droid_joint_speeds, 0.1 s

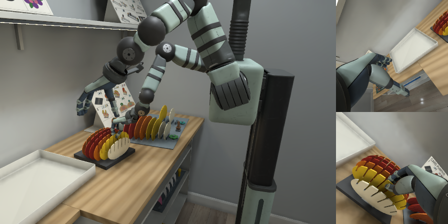R joints 111 -12 32 95 47 28 38, 559 -44 128, 22 8 -97, 93 -31 18, 0, tips 13 34 104, 19 45 105, 6 45 105, -8 36 47. L joints 154 -13 -58 122 -55 -10 -15, 440 351 385, 0 0 -100, -100 0 0, 81, tips 13 10 103, 18 -89 104, 3 -89 105, -11 -90 102. Torso joints 818. Base. Camera 142 951 607, 16 -94 -31, -98 -18 4

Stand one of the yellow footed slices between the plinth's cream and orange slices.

[0.00, 0.00, 0.00, 0.03, 0.01, 0.03, 0.03, 1.00, 0.000, 0.000, 0.000, 0.000, 0.000, 0.000, 0.000, 0.000, 0.000, 0.000, 0.000, 0.000, 0.00, 0.00, 0.00, 0.00, 0.00, 0.00, 0.00, 0.00, 0.000, 0.000, 0.000, 0.000, 0.000, 0.000, 0.000, 0.000, 0.000, 0.000, 0.000, 0.000, 0.000, 0.000, 0.000, 0.00]
